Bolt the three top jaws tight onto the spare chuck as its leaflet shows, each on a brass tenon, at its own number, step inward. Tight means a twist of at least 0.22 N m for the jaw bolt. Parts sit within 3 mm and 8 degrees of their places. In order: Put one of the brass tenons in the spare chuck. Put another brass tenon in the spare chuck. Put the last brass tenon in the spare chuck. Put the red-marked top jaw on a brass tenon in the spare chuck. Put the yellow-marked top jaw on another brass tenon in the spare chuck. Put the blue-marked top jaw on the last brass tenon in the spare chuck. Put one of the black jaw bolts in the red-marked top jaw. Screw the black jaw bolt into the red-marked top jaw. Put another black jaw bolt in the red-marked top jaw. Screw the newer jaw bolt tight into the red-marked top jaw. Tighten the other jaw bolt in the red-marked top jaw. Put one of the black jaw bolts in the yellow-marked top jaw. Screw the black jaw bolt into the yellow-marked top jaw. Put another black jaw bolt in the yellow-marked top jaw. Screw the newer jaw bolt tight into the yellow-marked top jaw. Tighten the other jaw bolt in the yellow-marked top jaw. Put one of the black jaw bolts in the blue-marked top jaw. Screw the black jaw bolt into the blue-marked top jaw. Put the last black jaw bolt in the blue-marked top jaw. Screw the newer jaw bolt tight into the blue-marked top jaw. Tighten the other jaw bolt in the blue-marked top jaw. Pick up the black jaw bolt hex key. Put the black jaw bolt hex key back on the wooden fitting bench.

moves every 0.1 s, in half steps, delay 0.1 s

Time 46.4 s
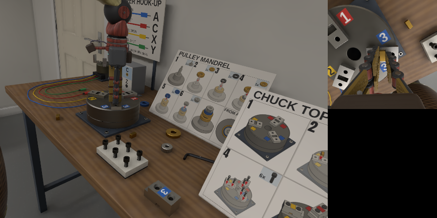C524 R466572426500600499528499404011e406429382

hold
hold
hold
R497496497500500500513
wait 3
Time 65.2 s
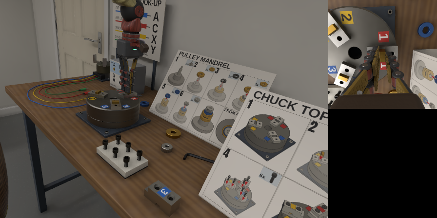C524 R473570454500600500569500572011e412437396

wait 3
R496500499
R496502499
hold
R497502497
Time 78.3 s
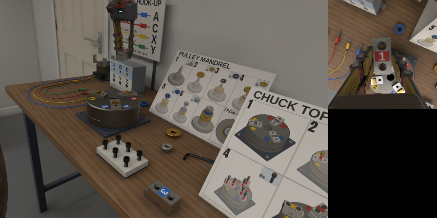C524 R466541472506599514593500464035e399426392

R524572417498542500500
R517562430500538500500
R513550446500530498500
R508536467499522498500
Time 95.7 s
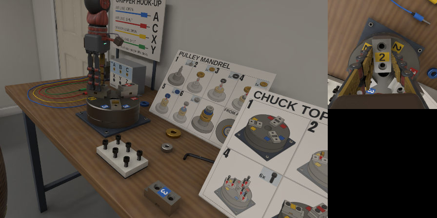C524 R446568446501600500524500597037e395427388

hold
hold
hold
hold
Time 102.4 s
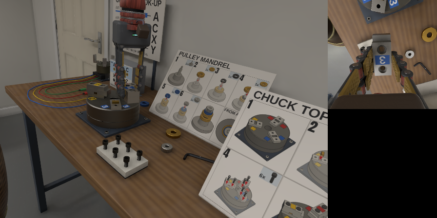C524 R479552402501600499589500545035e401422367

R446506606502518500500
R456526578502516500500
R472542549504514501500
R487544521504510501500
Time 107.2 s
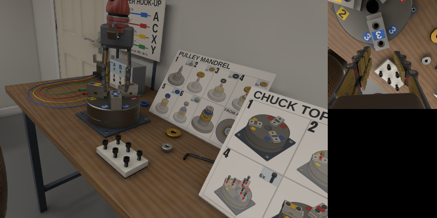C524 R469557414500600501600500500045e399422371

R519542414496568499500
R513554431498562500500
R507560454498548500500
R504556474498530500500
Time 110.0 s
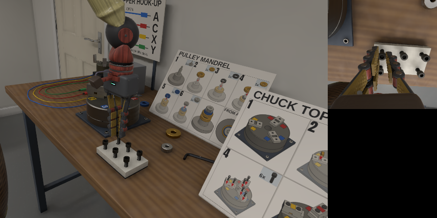C524 R476582392500600500580500440014e413431368

R499400531500466500500
R497414545500436502500
R500428560500418502500
R500440568500410502500
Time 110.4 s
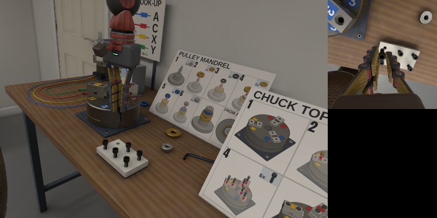C524 R475563398501600500592499461014e403424367

R498452576502408500500
R497460580502408500500
R499468582502408500500
R498474584502408500500
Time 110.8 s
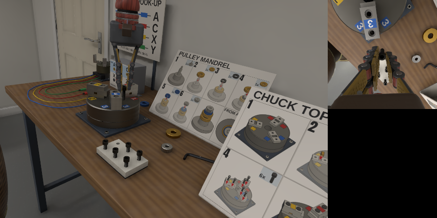C524 R475552414500600500596500528014e401422372

R498478586502408500500
R498478586502408500500
R496480585502408500500
R496482585502408500500
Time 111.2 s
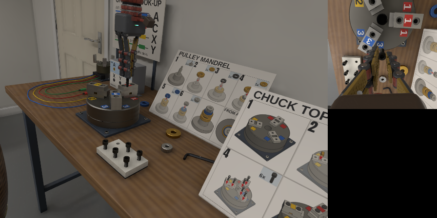C524 R475547435500600499548501588014e403425382

R496486583502410500500
R498496578502414500500
R498514559502426499500
R497528538502440499500
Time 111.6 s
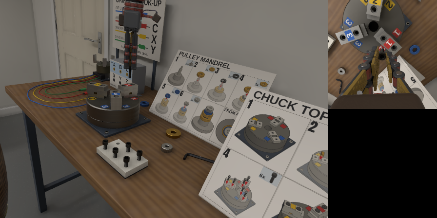C524 R475546453500600499484501599014e406430391

R498528516502458500500
R497520503502474500500
R498508500502486499500
hold
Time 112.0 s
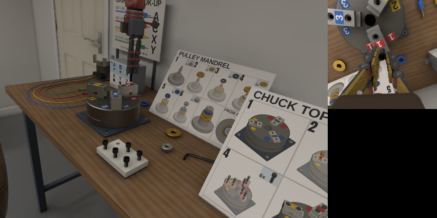C524 R475552457500600500457500590014e408432393

R496496499500500500500
hold
hold
R502500500
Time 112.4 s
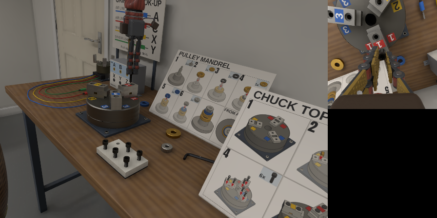C524 R475552457500600500456500590014e408432393

R504502501
R506502501
R505502503
R501504502
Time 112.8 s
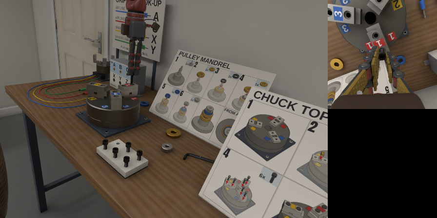C524 R476553457500600500457500590014e409433394

R498506500
R497506497
R497508497
R498508500
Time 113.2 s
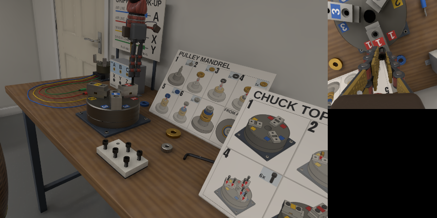C524 R476555458500600500457500590014e410434395

R498508500
R496508499
R497508497
R497508497
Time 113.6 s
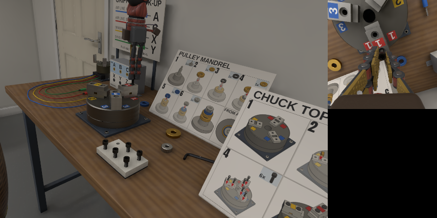C524 R476558458500600500457500590014e411435396

R498508500
R498508500
R496506499
R496506499
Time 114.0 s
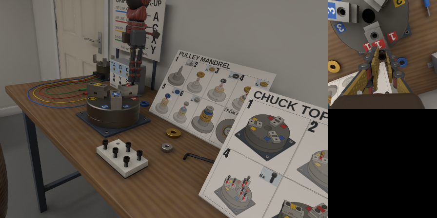C524 R476561458500600500457500590014e412436396

R496506499
R498508500
R499506498
R496496499
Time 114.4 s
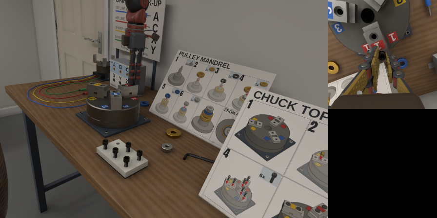C524 R476563458500600500457500590014e412437397

hold
hold
hold
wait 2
R497496497500548500500
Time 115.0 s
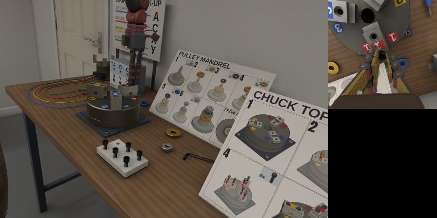C524 R476563458500600500457500590013e412437397

R497496497500598500500
R497496497500616500500
R497496497500618500500
R497496497500618500500
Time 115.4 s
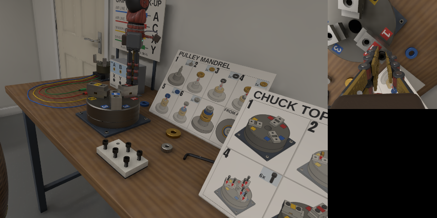C524 R476563458500600500512500599013e412437397

R497496497500618500500
R497496497500618500500
R497496497500618500500
R497498497500616500500
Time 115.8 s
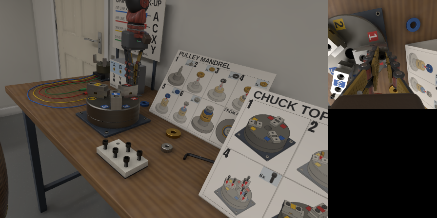C524 R477563458500600501585499553013e412437397

R497498497500616500500
R497498497500618500500
R497498497500618500500
R497498497500618500500
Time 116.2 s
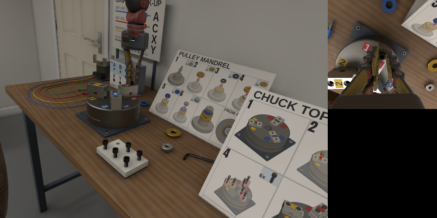C524 R477563458501600501595500468013e412437397

R495498497500618500500
R495498497500616500500
R495498497500616500500
R495498497500618500500
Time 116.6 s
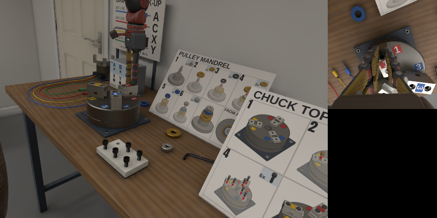C524 R476563458501600500536500407013e412437396

R495498497500618500500
R495498497500618500500
R494496499500618500500
R494496499500616500500
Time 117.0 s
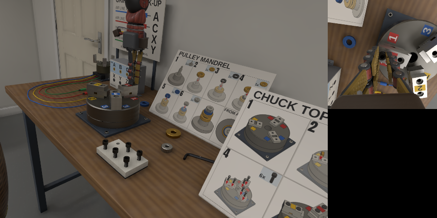C524 R476563458501600500441501419013e412437397

R496494499500616500500
R496494499500618500500
R496492499500618500500
R496492499500618500500
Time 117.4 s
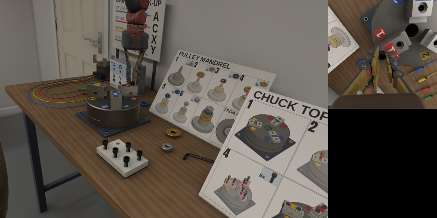C524 R476563458500600500402500483013e412437397

R496490499500610500500
R496490499500568500500
R496490499500524500500
hold
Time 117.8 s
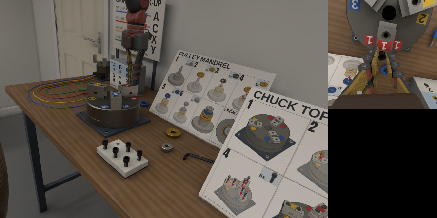C524 R476563458500600500415500553013e412437397

hold
R496496499500500500500
hold
hold
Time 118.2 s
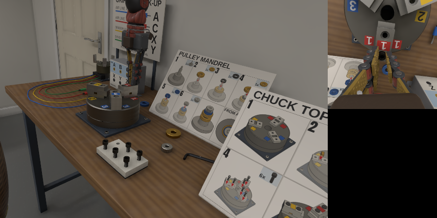C524 R476563458500600500416500555013e412437397

hold
R498496500500500500500
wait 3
R498496500500498500510
R496494499500496500509
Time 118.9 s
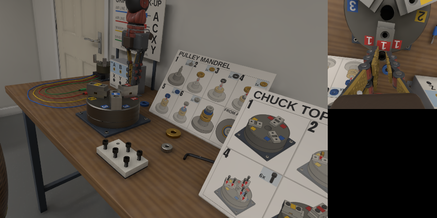C524 R476563458500600500417500555013e412437397

R496490499500484500500
R497490497500444500500
R497492497500406500500
R495496497500388500500
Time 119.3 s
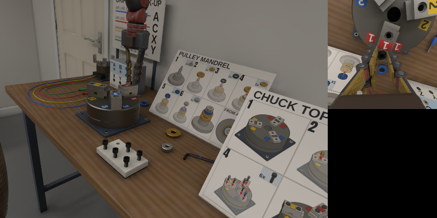C524 R476562458500600500404500529022e412436397

R497498497500382500500
R499496498500382500500
R499496498500384500500
R498496500500384500500
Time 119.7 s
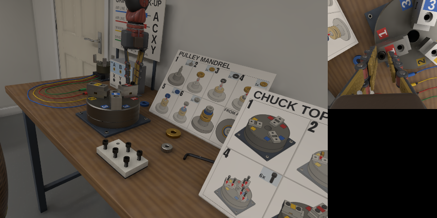C524 R476562458500600500416500445022e411436396

R497496497500382500500
R499496498500382500500
R499496498500382500500
R498498500500384502500
